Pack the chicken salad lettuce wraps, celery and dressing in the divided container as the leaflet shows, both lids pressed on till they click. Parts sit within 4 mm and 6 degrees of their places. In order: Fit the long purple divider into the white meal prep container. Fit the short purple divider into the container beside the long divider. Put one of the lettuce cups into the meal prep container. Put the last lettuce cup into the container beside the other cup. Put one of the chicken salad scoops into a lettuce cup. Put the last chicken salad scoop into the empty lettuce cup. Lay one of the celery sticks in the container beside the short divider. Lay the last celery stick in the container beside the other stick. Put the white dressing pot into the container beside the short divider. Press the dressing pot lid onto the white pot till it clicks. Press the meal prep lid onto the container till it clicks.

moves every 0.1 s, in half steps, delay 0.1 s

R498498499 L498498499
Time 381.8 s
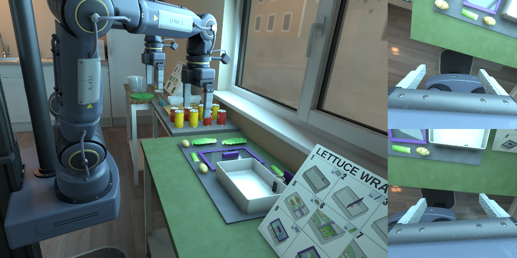C521 R505555430500600500548500412110e449491375 L464551497500600500548500412110e386489509

B500500502
B499499508
B498497516
B497496525
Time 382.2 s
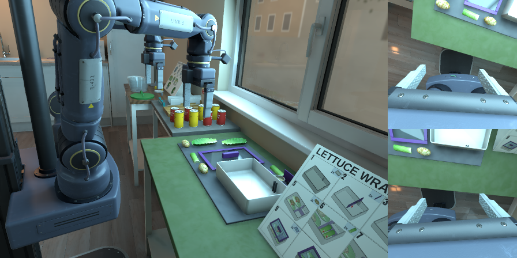C521 R505555431500600500550500413110e450491375 L463551498500600500550500413110e386489509

B496495534
B495494540
B494492548
B494491556
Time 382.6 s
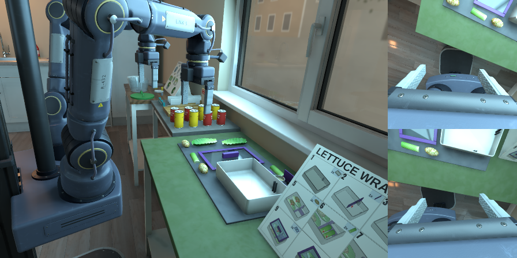C521 R504555440500600500558500419110e454491378 L455551502500600500559500419110e379489505

B493490561
B492489567
B492488571
B492488576
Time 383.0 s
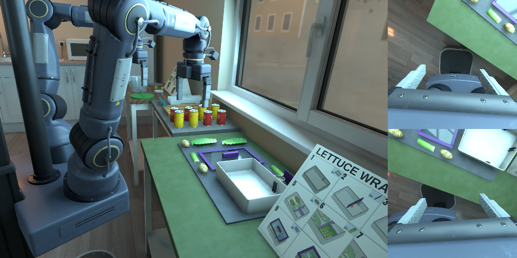C521 R501555455500600500572500431110e463491385 L441550507500600500573500431110e366489496

L498500499 B491487579
B491487581
B491486584
B491486585
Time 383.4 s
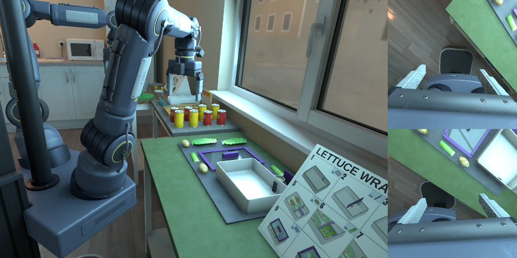C521 R493555473500600500587500450110e473491396 L423551510500600500587500450110e352489482

B491487583
B491487583
B491487582
B491487578
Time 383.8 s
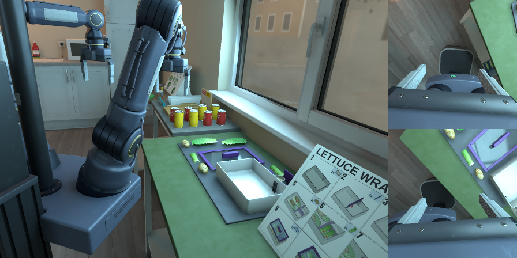C521 R480555490500600500596500474110e480491410 L402551508500600500596500474110e341489463

B491488574
B492488573
B493490565
B493490560
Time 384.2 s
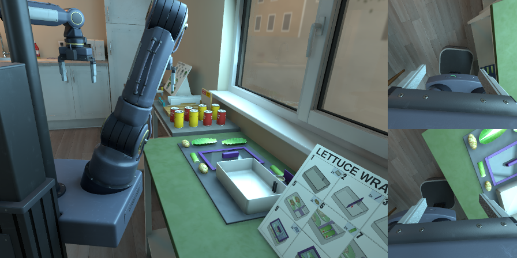C521 R465555501500600500600500495110e483491424 L386551502500600500600500495110e336489444

B494491554
B494492549
B495494540
B496495533
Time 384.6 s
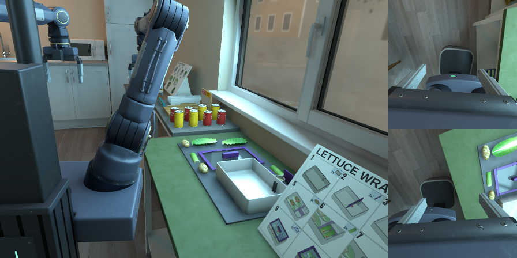C521 R454555507500600500599500511110e483491434 L376551495500600500599500511110e335489430

B497496525
B498497516
B499499508
hold
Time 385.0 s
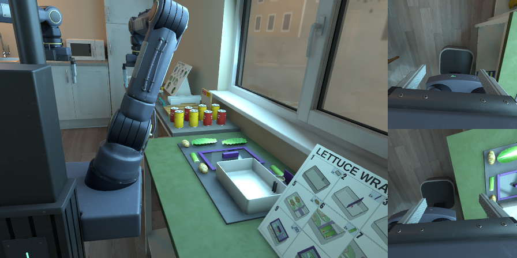C521 R449555509500600500598500517110e483491439 L371551492500600500598500517110e335489423

hold
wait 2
E496500
E479498
E450496
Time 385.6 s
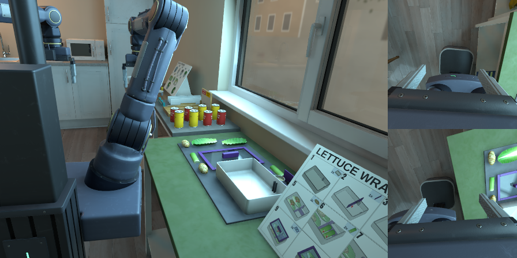C521 R448555509500600500598500517110e482491439 L371551492500600500598500518110e335489423

E416494
E385492
E365490
E358489
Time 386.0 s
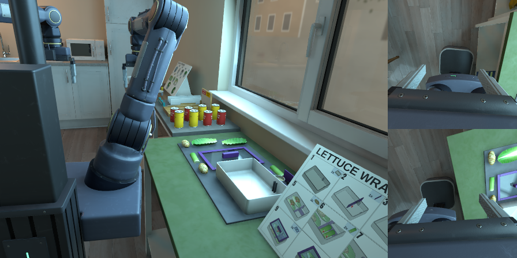C521 R448555509500600500598500517110e482491439 L371551492500600500598500517110e335489423

E363489
E383491
E415494
E451497
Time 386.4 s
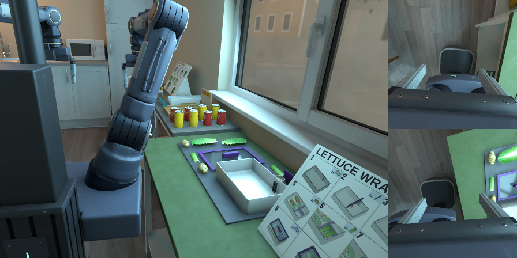C521 R448555509500600500598500517110e482491439 L371551492500600500598500518110e335489423

hold
hold
hold
hold
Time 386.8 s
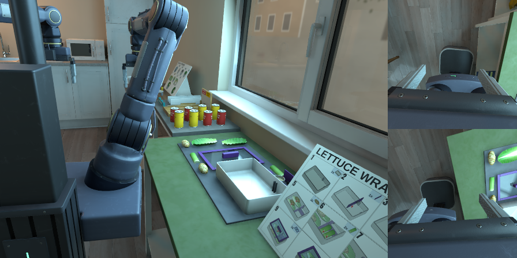C521 R448555509500600500598500517110e482491439 L371551492500600500598500518110e335489423

hold
hold
R524502490500516500500
R552504483500532500500
R583508472500552500500
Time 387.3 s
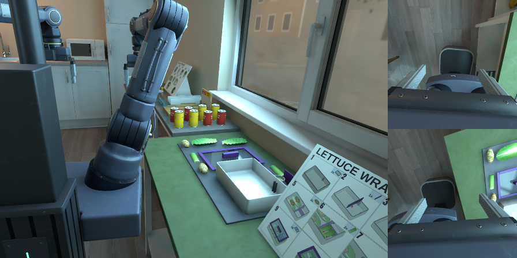C521 R452555508500600500600500510110e483491437 L371551492500600500598500517110e335489423

R602510467500564500500
R614512462500572500500
R617512461500572500500
R620512463501574498500
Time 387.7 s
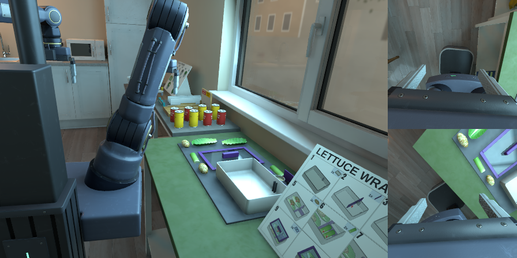C521 R474558501499600500593501462110e483491425 L371551492500600500598500517110e335489423

R616512463501574498500
R617512461500574500500
R619512460498574499500
R620512463499574497500
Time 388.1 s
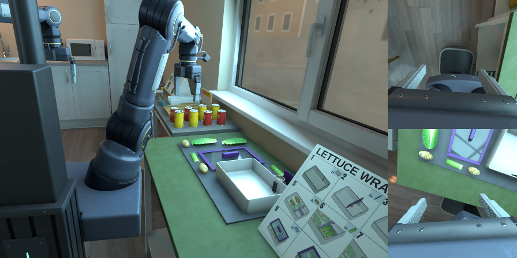C521 R499561493499600500559501419110e480491418 L371551492500600500598500518110e335489423

R618512464501574498500
R620512463501576498500
R618512464500574500500
R618512464500574500500
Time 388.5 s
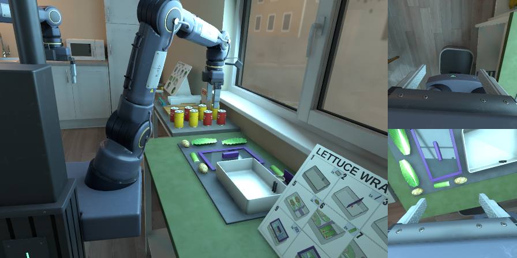C521 R525564485500600501507501400110e479490422 L371551492500600500598500518110e335489423

R616512463499572497500
R618512462499574497500
R616512463500574500500
R618512464500574500500
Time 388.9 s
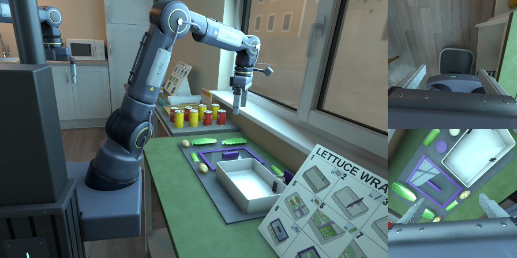C521 R550566477500600500453500411110e484491435 L371551492500600500598500517110e335489423

R617514465501572498500
R615514464499572497500
R607512467499566497500
R585508473501554498500
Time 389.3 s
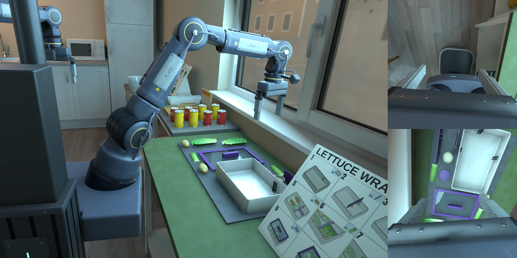C521 R575569470500600500414499448110e498501451 L371551492500600500598500517110e335489423

R562506479501540498500
R532502488501520498500
R507500495501506498500
R498496499
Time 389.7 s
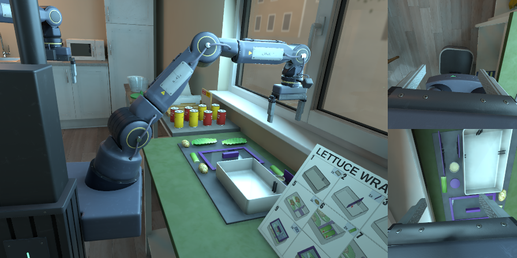C521 R587571466500600500404500470110e509511455 L371551492500600500598500517110e335489423

hold
hold
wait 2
R496498498
R495496497
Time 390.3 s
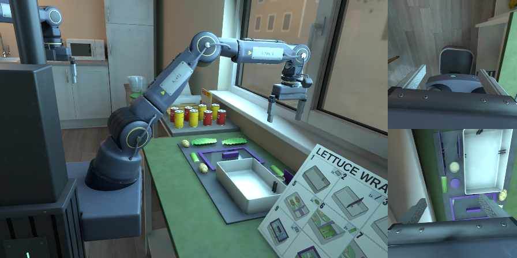C521 R587571466500600500404500471110e509511455 L371551492500600500598500517110e335489423

hold
hold
hold
R513508480500500500460
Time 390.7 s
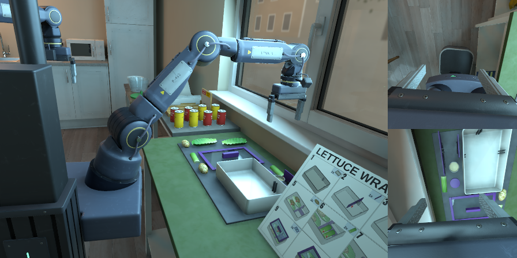C521 R586570466501600500404501471110e508511455 L371551492500600500598500518110e335489423

R528520461500500500460
R540546442500498500460
R546568436500498500460
R541588440500500500460
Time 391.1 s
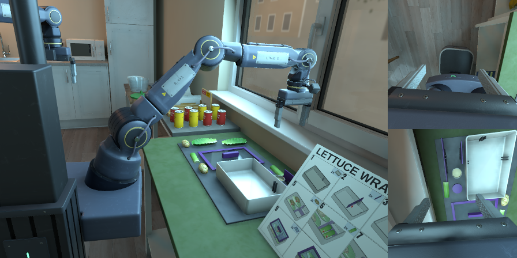C521 R592576459500600500405500470089e513515454 L371551492500600500598500517110e335489423

R534604450500500500460
R524608465500500500460
R517604473500500500468
R512588482
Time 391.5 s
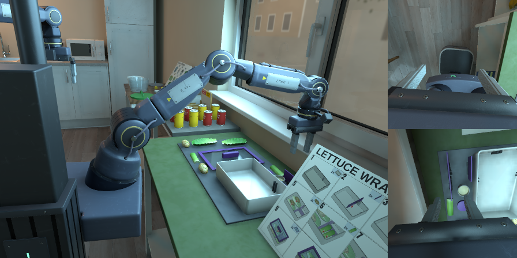C521 R599597449499600500405499470041e522526452 L371551492500600500598500518110e335489423

R507562488
R502530496
R499508497501500498500
hold
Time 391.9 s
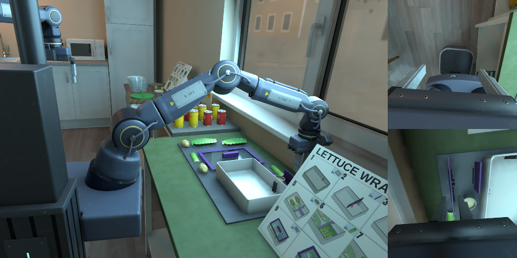C521 R601611446499600500405499470023e526532452 L371551492500600500598500517110e335489423

hold
hold
hold
R500496500
hold
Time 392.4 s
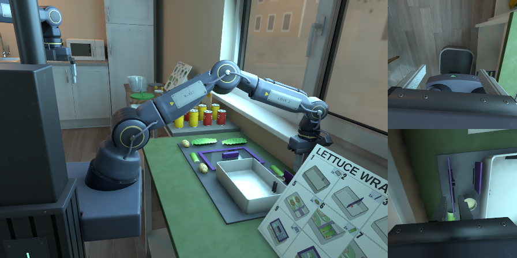C521 R601611446500600500405500470023e526532452 L371551492500600500598500518110e335489423

hold
hold
R498516499
R498536499500502500500
R498546499
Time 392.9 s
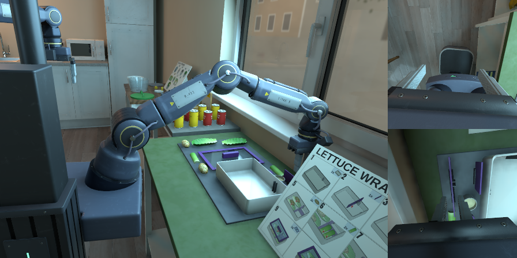C521 R602612446500600500405500470023e526532452 L371551492500600500598500517110e335489423

R498544499
R499536497
R499524497
R498512499
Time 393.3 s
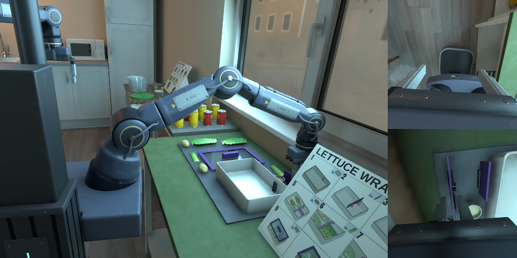C521 R602622447500600500404500471023e528537453 L371551492500600500598500517110e335489423

R498506499
hold
hold
R498498499500500500477
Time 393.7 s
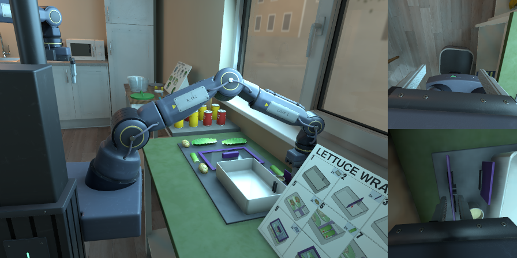C521 R602624447500600500404500471023e529538453 L371551492500600500598500518110e335489423

hold
hold
hold
hold
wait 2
